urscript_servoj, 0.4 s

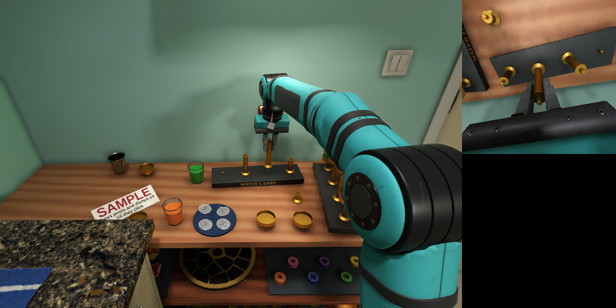R joints -4 16 82 0 76 5, 841 54 137, 9 0 -100, 2 100 0, 18. Base. Camera 46 242 609, 85 -5 -53, -8 -100 -2
servoj([-0.0701, 0.2816, 1.4334, -0.0058, 1.3310, 0.0912])
rq_move(213)
set_base([0.000, 0.000, 0.0000])

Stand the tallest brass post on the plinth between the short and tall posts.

servoj([-0.0692, 0.2824, 1.4508, -0.0057, 1.3115, 0.0906])
rq_move(239)
